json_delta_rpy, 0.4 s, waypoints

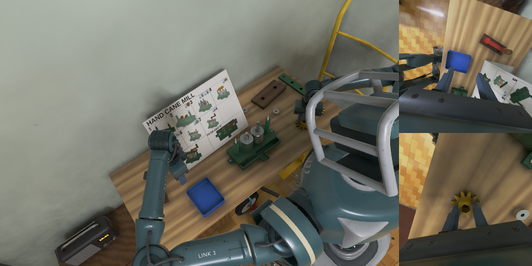R 375 -297 25, 0 0 -100, 75 66 0, 30. L 399 330 256, 0 0 -100, 100 3 0, 52. Base. Camera -23 404 1053, 53 -23 -82, -57 -81 -14

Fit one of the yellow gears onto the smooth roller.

{"right": {"position": {"x": 3.9, "y": 15.0, "z": 34.9}, "rotation": {"roll": 0.0, "pitch": 0.0, "yaw": -0.5}, "grip": 0.00}, "left": {"position": {"x": 0.0, "y": 0.1, "z": 0.0}}}
